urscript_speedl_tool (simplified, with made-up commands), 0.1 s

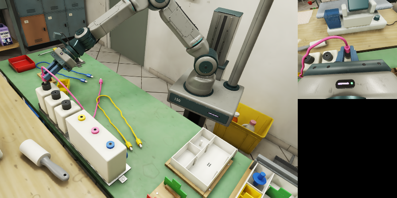R -376 474 705, -63 53 -57, -67 -1 74, 17. Camera 1502, 6 62 78, 100 -9 0

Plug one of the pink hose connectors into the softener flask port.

speedl(in_tool([-0.049, -0.001, 0.030, 0.00, 0.00, 0.00]), a=5)
rq_move(255)
